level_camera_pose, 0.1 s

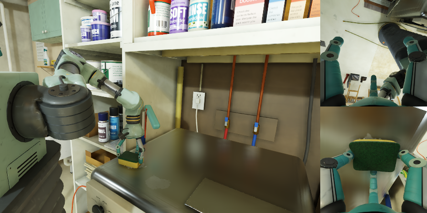R -103 367 685, 3 100 -8, -62 9 78, 67, tips 0 -53 147, 48 29 146, -13 7 147. L -682 -48 645, 0 100 0, 99 0 17, 142, tips 0 82 147, 71 -41 147, -71 -41 147. Camera 1421, 1 20 98, 100 -3 0
R474592421503600492438509578067t500500500i500500500m500500500 L330488411500600500599500517142t500500500i500500500m500500500

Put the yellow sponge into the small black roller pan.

R473592416503600492438508578052t500503501i497497501m501500500
